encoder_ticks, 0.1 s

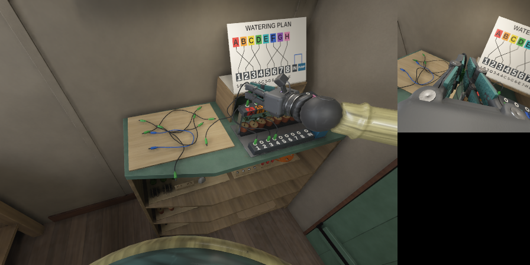R joints 107 60 75 134 22 31 79, 694 -59 1194, 72 65 -23, 67 -74 0, 10. Torso joints 667. Base. Camera 131 15 1519, 70 14 -70, 20 -98 0
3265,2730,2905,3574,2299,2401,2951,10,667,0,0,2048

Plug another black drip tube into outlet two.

3166,2784,2931,3601,2163,2400,2997,0,667,0,0,2048
